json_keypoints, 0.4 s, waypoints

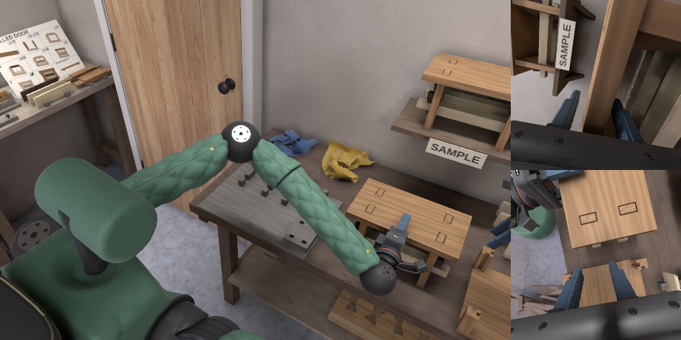R 699 -659 251, 0 37 -93, 100 0 0, 40. L 703 -451 168, 100 0 1, 1 1 -100, 48. Base. Camera -152 -512 989, 64 42 -64, 55 -84 0
{"right": {"points": [698.6, -704.3, 362.7, 669.2, -659.2, 251.4, 729.0, -659.4, 251.6]}, "left": {"points": [582.7, -451.2, 166.6, 703.0, -451.2, 133.8, 702.3, -451.5, 201.8]}, "base": [0.0, 0.0, 0.000]}

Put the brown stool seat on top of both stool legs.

{"right": {"points": [698.7, -704.7, 362.6, 669.3, -659.6, 251.3, 729.0, -659.7, 251.5]}, "left": {"points": [515.1, -443.5, 171.7, 635.4, -443.6, 138.8, 634.8, -444.0, 206.8]}}
